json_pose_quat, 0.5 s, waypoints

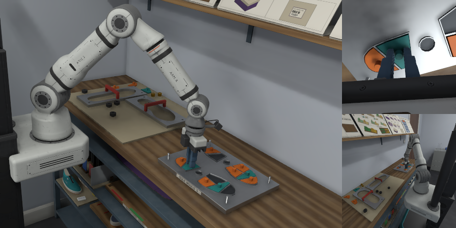R 408 -411 39, 0 0 -100, -26 -96 0, 16. Base. Camera -442 -1271 763, 59 69 -41, 78 -62 9
{"arm": {"position": [0.408, -0.411, 0.039], "rotation": [0.001, -0.991, 0.134, 0.001], "gripper": 0.016}, "base": [0.000, 0.000, 0.000]}

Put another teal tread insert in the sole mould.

{"arm": {"position": [0.412, -0.402, 0.070], "rotation": [0.002, -0.991, 0.134, 0.001], "gripper": 0.028}}
